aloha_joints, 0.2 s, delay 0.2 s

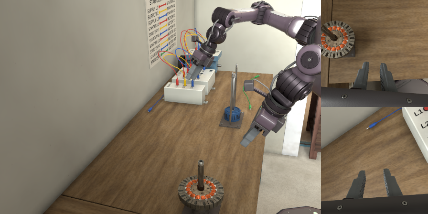R joints 117 72 -108 114 -73 -12 -2, 537 -337 192, 50 -6 -86, -66 -67 -34, 34. L joints 125 70 -115 124 -63 4 -67, 490 216 195, 41 -28 -87, -55 -83 1, 21. Torso joints 691. Base. Camera 790 942 667, -8 -90 -43, -99 11 -5
[2.184, 1.223, -1.999, 2.162, -1.093, 0.074, -1.178, 0.19, 2.049, 1.254, -1.882, 1.984, -1.282, -0.202, -0.027, 0.31, 0.691, 0.000, 0.000, 0.000]

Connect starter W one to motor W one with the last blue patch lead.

[2.185, 1.221, -1.999, 2.164, -1.094, 0.073, -1.175, 0.19, 2.049, 1.258, -1.882, 1.986, -1.281, -0.203, -0.029, 0.31, 0.691, 0.002, 0.010, 0.122]
